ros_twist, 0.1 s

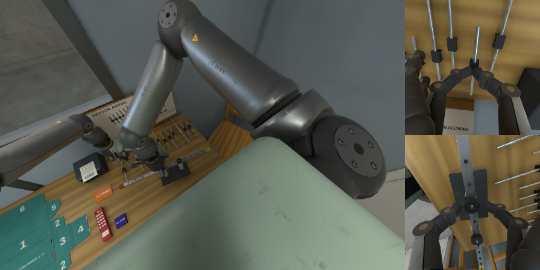R 406 -13 132, 7 -1 -100, 97 -24 7, 32, tips 0 -26 145, 23 103 129, 0 23 147, -23 103 129. L 613 127 63, -1 -6 -100, -1 100 -6, 0, tips 0 9 144, 23 -78 145, 0 -7 147, -23 -78 145. Base. Camera 113 -41 761, 43 -32 -84, -59 -81 0

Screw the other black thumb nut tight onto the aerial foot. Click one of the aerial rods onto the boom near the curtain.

right_twist: {linear: {x: 0.000, y: 0.000, z: 0.000}, angular: {x: 0.00, y: 0.00, z: 0.00}}
right_gripper: {position: 0.032}
right_thumb: {thumb_x: 0.000, thumb_y: 0.000, thumb_z: 0.000}
right_index: {index_x: 0.000, index_y: 0.000, index_z: 0.000}
right_middle: {middle_x: 0.000, middle_y: 0.000, middle_z: 0.000}
right_ring: {ring_x: 0.000, ring_y: 0.000, ring_z: 0.000}
left_twist: {linear: {x: 0.000, y: 0.000, z: 0.000}, angular: {x: 0.00, y: 0.00, z: 0.00}}
left_gripper: {position: 0.000}
left_thumb: {thumb_x: 0.000, thumb_y: 0.000, thumb_z: 0.000}
left_index: {index_x: 0.000, index_y: 0.000, index_z: 0.000}
left_middle: {middle_x: 0.000, middle_y: 0.000, middle_z: 0.000}
left_ring: {ring_x: 0.000, ring_y: 0.000, ring_z: 0.000}
cmd_vel: {linear: {x: 0.000, y: 0.000}, angular: {z: 0.00}}
